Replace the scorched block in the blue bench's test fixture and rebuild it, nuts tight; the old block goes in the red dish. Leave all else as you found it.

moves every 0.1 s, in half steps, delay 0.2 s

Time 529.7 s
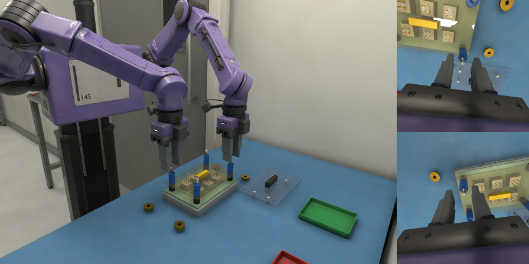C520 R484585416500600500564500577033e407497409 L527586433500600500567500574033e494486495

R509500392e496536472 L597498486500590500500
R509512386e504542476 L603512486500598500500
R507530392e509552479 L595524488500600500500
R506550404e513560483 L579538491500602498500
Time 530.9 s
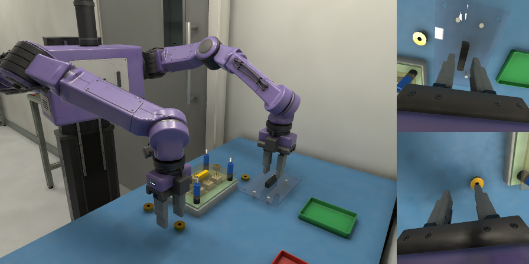C520 R486602380500600500564500577042e410519401 L557599429499600500578501437030e513517495

L500500500
hold
L500508500
L500522500
L500532502
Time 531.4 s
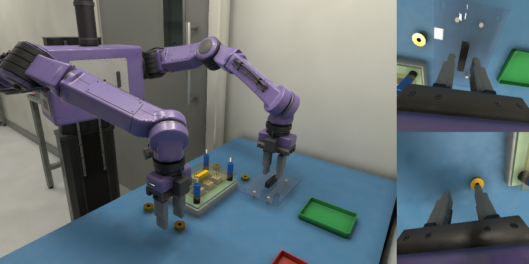C520 R486603380500600500564500577042e410519401 L557599429500600500577500436030e513517495

L500536502
L500526500
L500514500
L500504500
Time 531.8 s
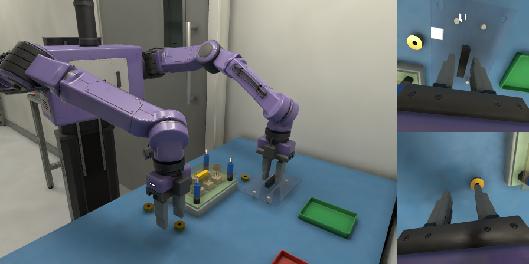C520 R486603380500600500564500577042e410519401 L557604429500600500577500437030e513520494

hold
L500500500500500498470
hold
hold
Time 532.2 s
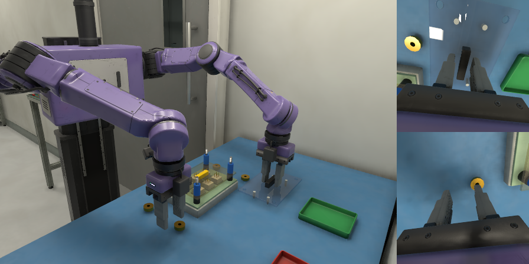C520 R486603380500600500564500577042e410519401 L557606429500600500577500436027e513521494

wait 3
L500484500
L500468500500500500500
L500442500
L498426502
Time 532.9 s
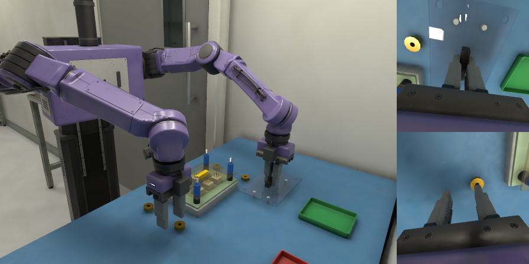C520 R486603380500600500564500577042e410519401 L557605429500600500577500436013e513521494

L498416500
L498414500
L500416500
L498418500e495468514
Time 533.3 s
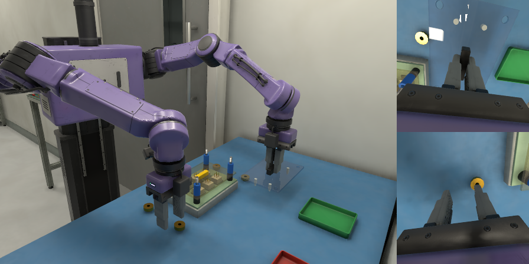C520 R486603380500600500564500577042e410519401 L557593429500600500577500436013e513514496

L482426499e497466516
L460440497e493456520
L428462495
L402482494
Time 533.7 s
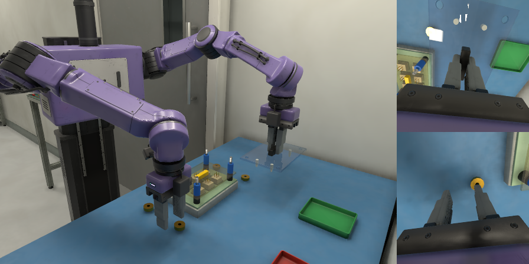C520 R486603380500600500564500577042e410519401 L556578429500600500577500436013e512507498

L386496493
L382500493
L380500492
L380500492
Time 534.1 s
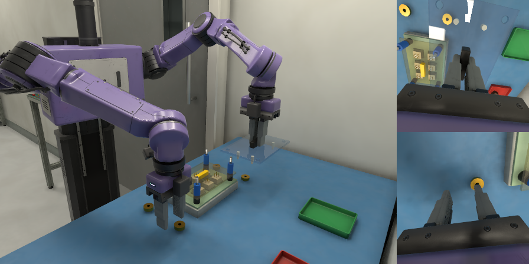C520 R486603380500600500564500577042e410519401 L541573427501600500577499436013e508496502

L382498493
L386502493
L408518494
L436538498500502502500
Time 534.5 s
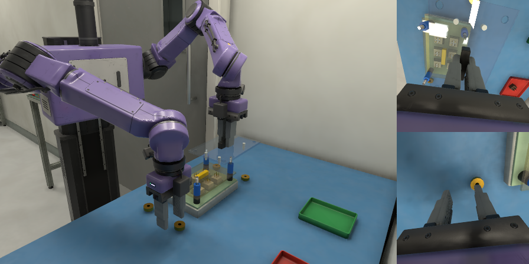C520 R486603380500600500564500577042e410519401 L519574426501600500577500436013e502488502

L468546498
L488542499
L498526500
hold
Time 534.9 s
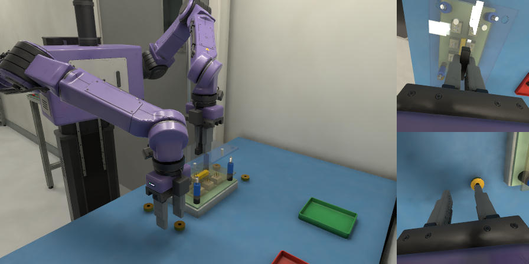C520 R486603380500600500564500577042e410519401 L505579425500600500577500436013e498486499

hold
hold
hold
hold
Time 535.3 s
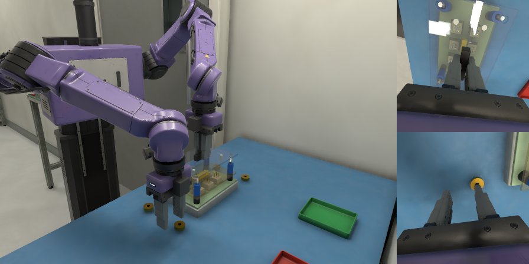C520 R486603380500600500564500577042e410519401 L505583425500600500577500436013e498487498

L500502500
L500508502e506506500
L500512502e506508500
L500512502e504508498
L500512500e502506498
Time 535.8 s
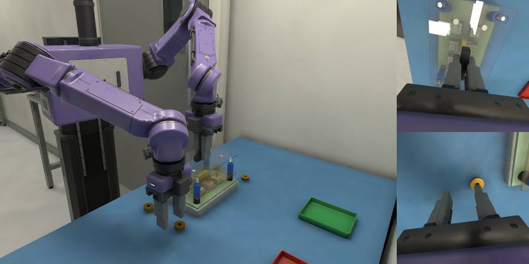C520 R486603380500600500564500577042e410519401 L505584425500600500577500436013e499488498

L500512500
L500512500
L500512500
L500512500
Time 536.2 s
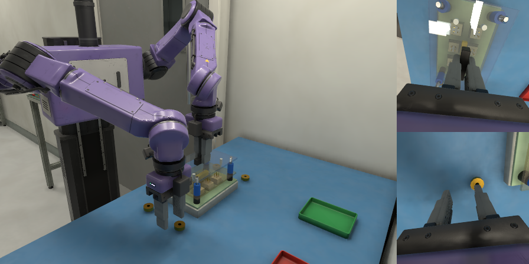C520 R486603380500600500564500577042e410519401 L505586425500600500577500436013e499489498

L500512500
L498510500
L498510500498500500500
hold
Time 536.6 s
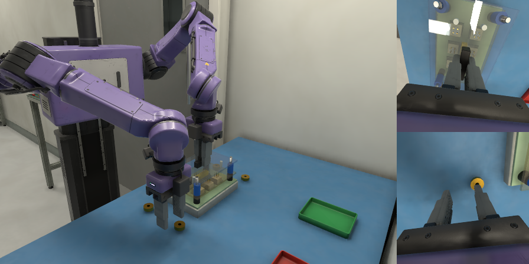C520 R486603380500600500564500577042e410519401 L505588425500600501577500436013e499490497

L500498500498500502500
hold
hold
hold
